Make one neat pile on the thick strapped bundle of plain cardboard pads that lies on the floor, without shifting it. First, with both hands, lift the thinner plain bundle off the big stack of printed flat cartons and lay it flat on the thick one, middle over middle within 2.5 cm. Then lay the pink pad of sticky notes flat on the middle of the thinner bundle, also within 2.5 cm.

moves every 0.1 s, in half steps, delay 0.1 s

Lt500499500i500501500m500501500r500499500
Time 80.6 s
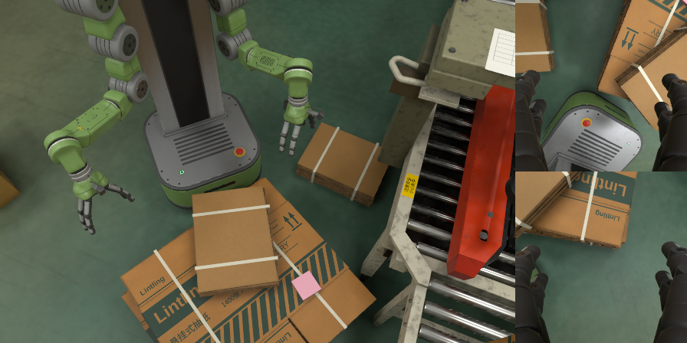C558 R380773383524591465438487423126t518426647i518574647m482574647r482426647e394732474 L527771450505598480447486416126t518574647i518426647m482426647r482574647e476729518

R503496496497492504500t500506500i500494500m500494500r500506500 L501498497t500494500i500506500m500506500r500494500
R506492490493482508500t500512500i500489500m500489500r500511500 L501496493498498501500t500488500i500512500m500512500r500488500
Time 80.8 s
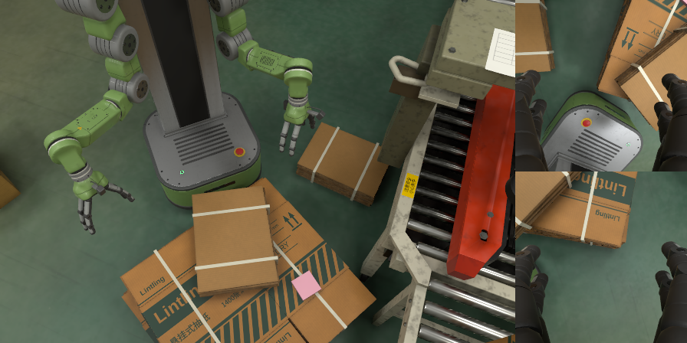C558 R380773383524591465438487422126t518426647i518573647m482573647r482427647e394732474 L527771449505598480447486416126t518573647i518427647m482427647r482573647e476729518

R511484483489470513500t500511500i500489500m500489500r500511500 L501490486496496502500t500489500i500511500m500511500r500489500
R516478475485458518500t500509499i500490499m500490499r500510499 L502486478495494503500t500491500i500510500m500510500r500490500
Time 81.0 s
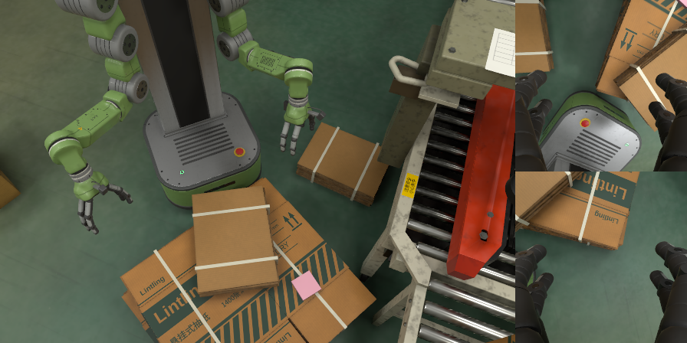C558 R381772382524590465446482418113t518435647i518565647m482565647r482435647e393732474 L528770448505598480448485416113t518564647i518436647m482436647r482564647e476729517

R520472471482448521500t500506500i500489500m500489500r500511500 L503482473493494504500t500494500i500504500m500504500r500496500
R523470471483444523500t500505500i500489500m500489500r500511500 L502480471493494504500t500498500i500500499m500500499r500500499
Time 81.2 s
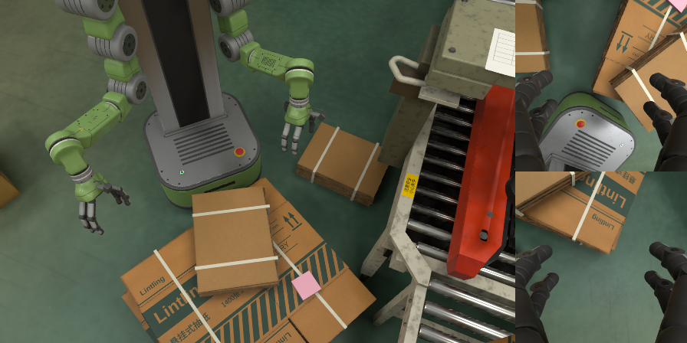C558 R383770378523590463462474411102t518441647i518559647m482559647r482441647e393732472 L528769446504597478450483415102t518559647i518441647m482441647r482559647e477729516

R524468473482444526500t500505500i500488500m500488500r500512500 L501478472494494506500t500499501i500512501m500512501r500488501
R525466475482444526500t500507500i500489500m500489500r500511500 L500476470494494506500t500503500i500502500m500502500r500498500
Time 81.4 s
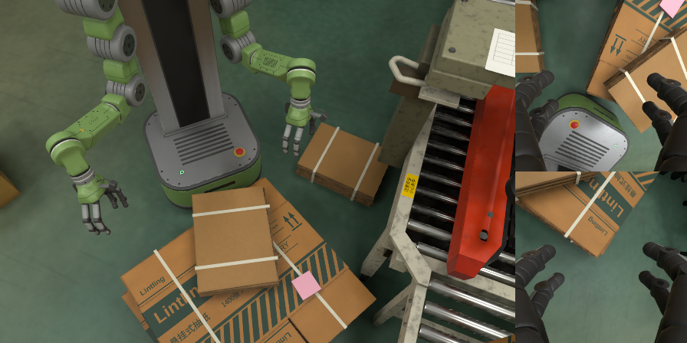C558 R385767376523590463479467408094t518443647i518553647m482553647r482447647e392732470 L528767443503597476452481415100t518557647i518441647m482441647r482559647e479730514

R526464477481444524500t500508500i500489500m500489500r500511500 L500474470494492506500t500500499i500503500m500503500r500497500
R525464479481444524500t500508500i500488500m500488500r500512500 L499472473494492506500t500498499i500496499m500496499r500504499
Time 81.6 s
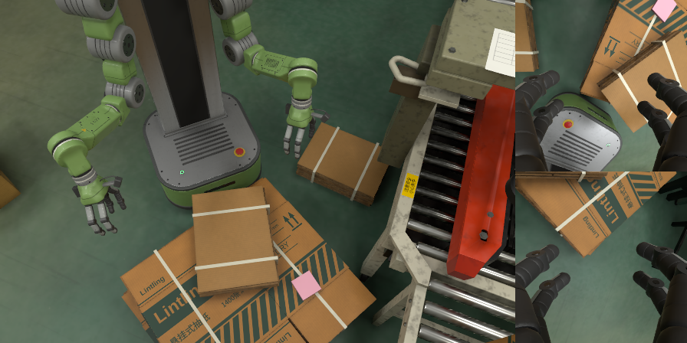C558 R387764373523589461502460408083t518447647i518546647m482546647r482454647e392732468 L528765440502597474454478414095t518558647i518447647m482447647r482553647e481730512

R527462483481444524500t500509500i500488500m500488500r500512500 L498468471495492507500
R528460485482444526500t500509500i500488500m500488500r500512500 L498468471496494509500t500499500i500498500m500498500
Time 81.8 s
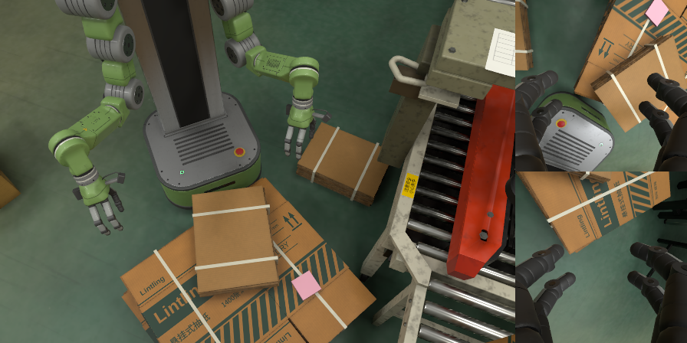C558 R391759370523589460530454416068t518454647i518538647m482538647r482462647e391732466 L528761436500596472458474413096t518557647i518445647m482445647r482555647e483730510

R528460485480446527500t500509500i500488500m500488500r500512500 L498466471496494509500r500501500
R530460488482446526500t500511500i500487500m500487500r500513500 L496468472498492508500
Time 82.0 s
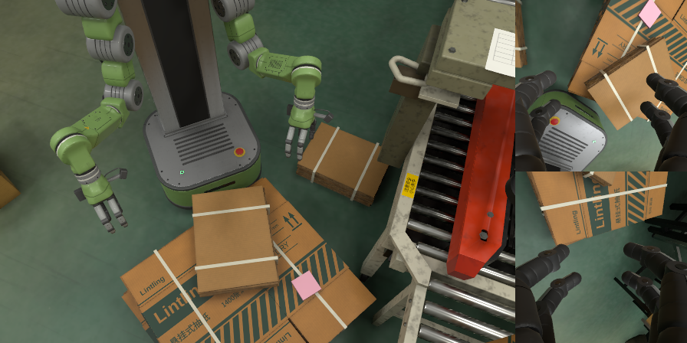C558 R394754368523588458551453428055t518460647i518530647m482530647r482470647e391731464 L528757432498595470461472412097t518557646i518443647m482443647r482556646e485729507

R529460491482444526500t500512500i500487500m500487500r500513500 L495466471498492508500
R530460493480444527500t500512500i500494500m500494500r500506500 L493466472497492511500
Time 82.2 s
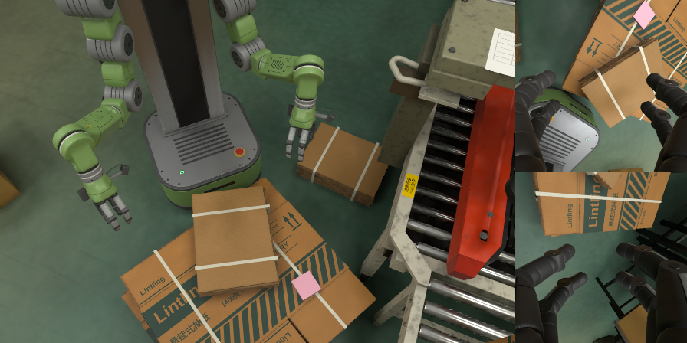C558 R397751367522588457564454439044t518465647i518525647m482525647r482475647e391731463 L527755430497595470464471412098t518557647i518443647m482443647r482557646e487729504

R532460496481444529500t500512500i500494500m500494500r500506500 L493464472497492511500
R531462499481446529500t500513500 L493466472499492510500
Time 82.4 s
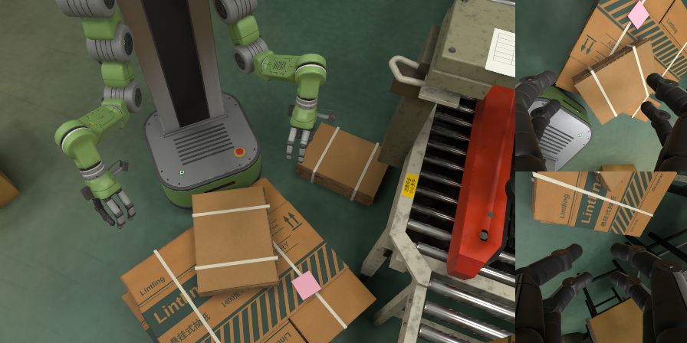C558 R401746366523586455583459463028t518475647i518518647m482518647r482482647e391731461 L527750426493595468469468411098t518557647i518443647m482443647r482557646e490728501

R530462500481446529500t500504499i500492498m500492498r500508498 L493466472499492510500
R529464502481446529500t500511495i500481492m500481492r500519492 L492466473500492512500
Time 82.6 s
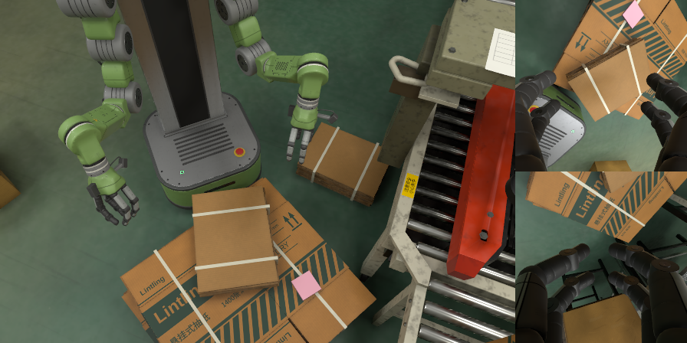C558 R404742366522586454593467483017t518483647i518515647m482515647r482485647e392730460 L526747423491594468472467410098t518557647i518443647m482443647r482557646e492727497

R531466506483446528500t500502499i500498499m500498499r500502499 L492466473502492512500
R530468509481444529500t500507499i500495498m500495498r500505498 L491468471502492512500
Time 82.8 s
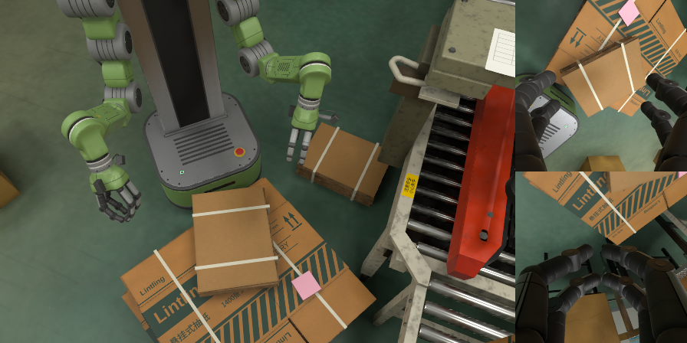C558 R407739366523585453597474499008t518484645i518509644m482509644r482491644e392730459 L525744420488594468476466409098t518557647i518443647m482443647r482557646e494725494

R529470511481444529500t500497503i500510504m500508503r500492503e503500501 L489468472502492512500e515474473
R528472514481446529500t500498502e502502499 L487470473502492512500e512470475
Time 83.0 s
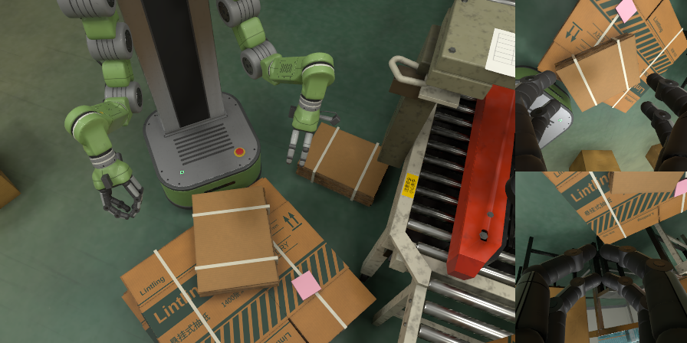C558 R411735367524584452596488526002t518489645i518507644m482507644r482493644e393729459 L524740416484594468481466408098t518557647i518443647m482443647r482557646e496723490

R527472515481448529500e503500501 L487472473502490512500e512472475
R528476517480446529500e503502501 L487474473503490514500e513472474
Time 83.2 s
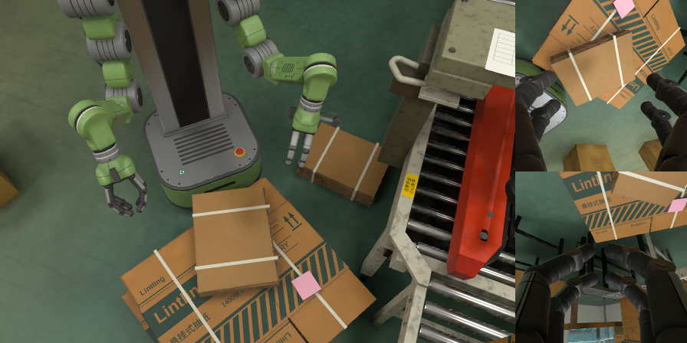C558 R414732369524583450590500544011t518486647i518513646m482513646r482487646e393729459 L522737413481593469486466407098t518557647i518443647m482443647r482557646e498719488

R527480520481446531500e503506501 L487476473505492513500e513472474
R527484524481448531500e503504501 L486480475505492513500e512474475
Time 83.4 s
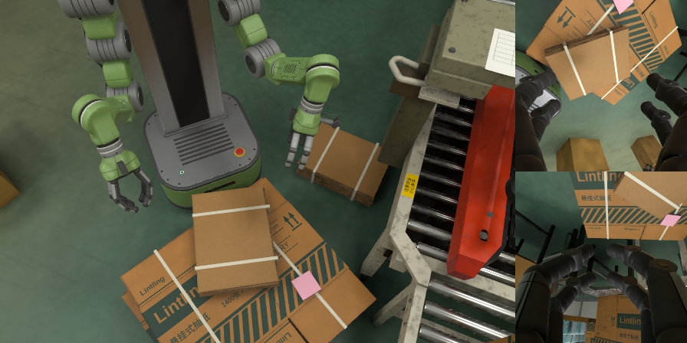C558 R416730370525582449581511557012t518486647i518514647m482514646r482486646e394729459 L521735411478593469490467406098t518557647i518443647m482443647r482557646e499716485

R525488525481448531500 L486482474507490512500e512474475
R523492529480446529500e500498516 L486484474508490514500e511474474
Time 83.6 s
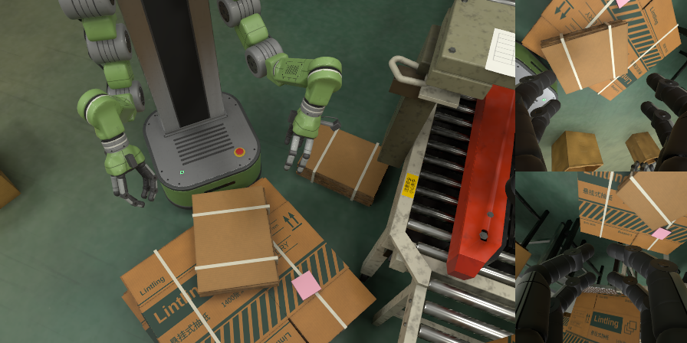C558 R419728372525582448567524570013t518486647i518514647m482514647r482486647e394730460 L520733408474592471494468405098t518557647i518443647m482443647r482557646e500714482

R522496531480446529500 L486488474508490514500e511476474
R521502534481448531500e496502518 L484494475509490513500e509480475
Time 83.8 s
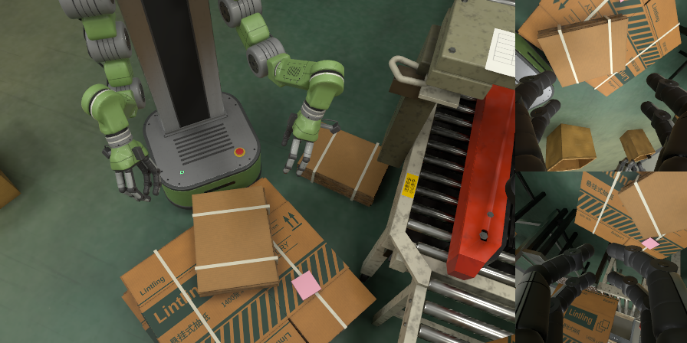C558 R422727376527581447543539581013t518486647i518514647m482514647r482486647e394730462 L518731404470591473501472404098t518557647i518443647m482443647r482557646e502710479

R518504533480450529500 L484496475509492513500e509480475
R516512532480454527500 L484500479509492513500e508486477
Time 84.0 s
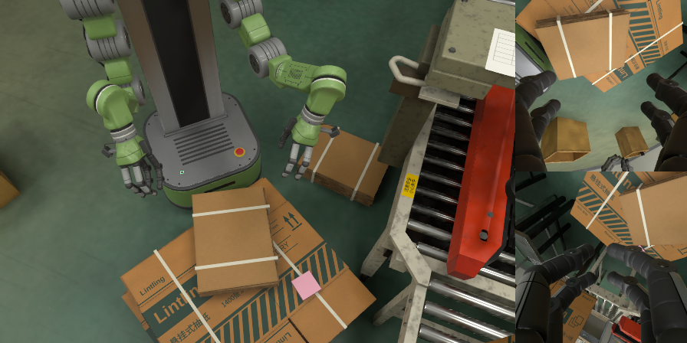C558 R424728378527580447527547584013t518486647i518514647m482514647r482486647e394731466 L517731402467591475504475403098t518557647i518443647m482443647r482557646e502708477

R512512530483462523500 L486500483509492511500e505490481
R509510525487470518500 L489502488507494508500e504492486
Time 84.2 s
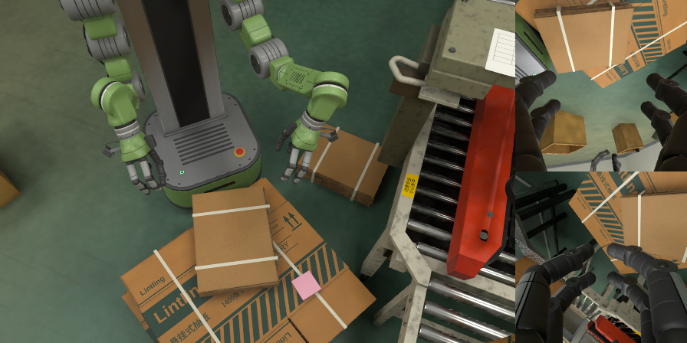C558 R426729382529579445503556583013t518486647i518514647m482514647r482486647e393732470 L514731399462590478509480402098t518557647i518443647m482443647r482557646e503706474

R504506516492482511500 L493502492503496505500
L496500497501498502500
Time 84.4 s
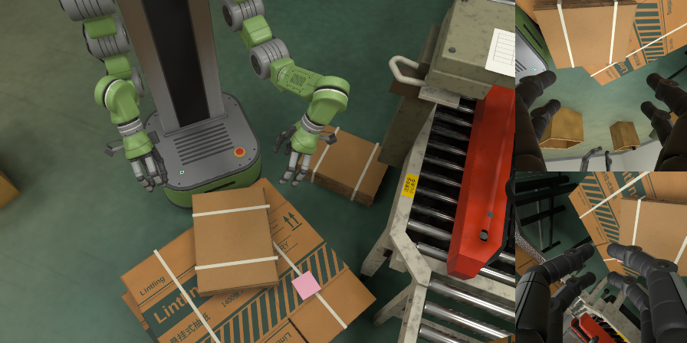C558 R427730384529578445493559580013t518486647i518514647m482514647r482486647e392732474 L513731398461590479511482402098t518557647i518443647m482443647r482557646e504705473

hold
hold
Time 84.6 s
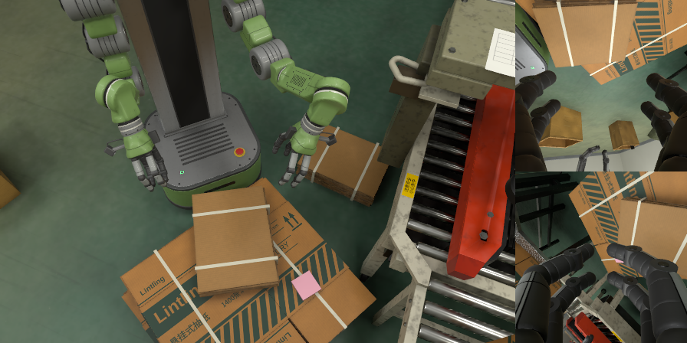C558 R427730385529578445490560579013t518486647i518514647m482514647r482486647e391732475 L513731397460589480512483402098t518557647i518443647m482443647r482557646e504705472

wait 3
L499498503
R499498503
hold
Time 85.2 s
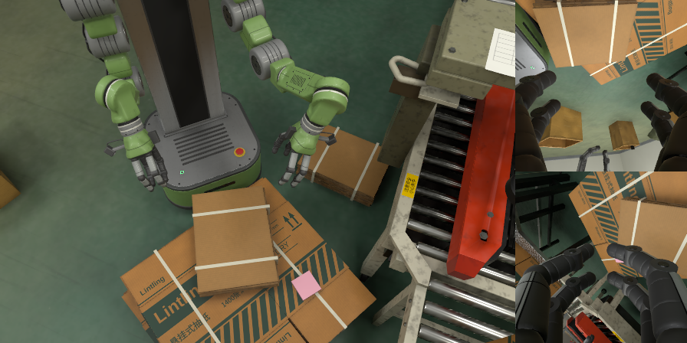C558 R427730385529578445490560579013t518486647i518514647m482514647r482486647e391732475 L513731397460589479512483402098t518557647i518443647m482443647r482557646e504705472

Re497480511 L501498502
Re497480511
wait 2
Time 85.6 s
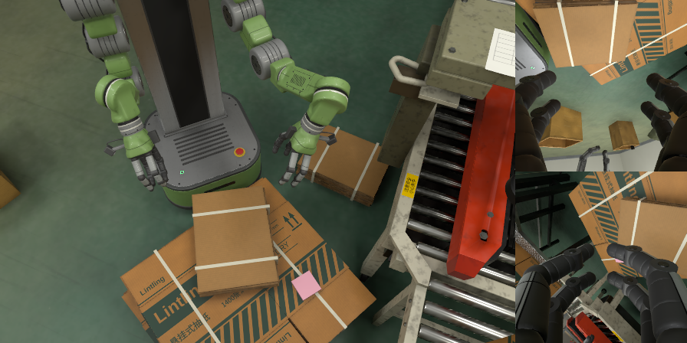C558 R427730385529578445490560579013t518486647i518514647m482514647r482486647e391732475 L513731397460589479512483402098t518557647i518443647m482443647r482557646e504705472

hold
R500502500 L498502501
R500510500e501512497 L499510503e500512500
R499518503e501522497 L499518503e500520500
